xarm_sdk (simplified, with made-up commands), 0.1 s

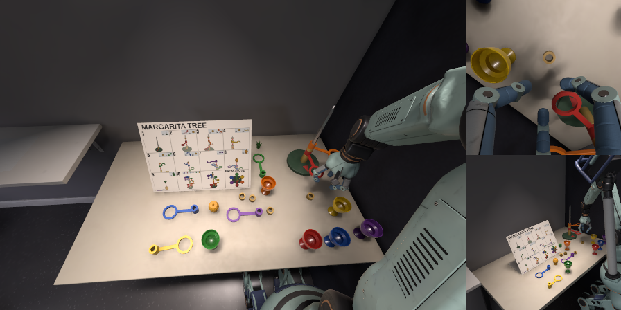R 342 -172 117, 0 0 -100, 95 31 0, 48, tips 0 -27 147, 30 17 147, -30 17 147. Base. Camera 56 205 666, 62 -4 -79, -6 -100 0
arm.set_servo_cartesian([341.5, -171.7, 116.7, 179.8, 0.1, 107.8])
arm.set_gripper_position(285)
arm.move_thumb(0.0, -26.7, 146.9)
arm.move_index(29.8, 17.4, 146.7)
arm.move_middle(-29.8, 17.0, 146.5)
base.move(0.0, 0.0, 0.0)

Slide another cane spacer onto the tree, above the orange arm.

arm.set_servo_cartesian([320.8, -150.3, 83.7, 179.8, 0.1, 98.8])
arm.set_gripper_position(284)
arm.move_index(29.0, 17.4, 146.6)
arm.move_middle(-29.5, 16.7, 146.5)
base.move(-0.1, 0.0, 0.0)
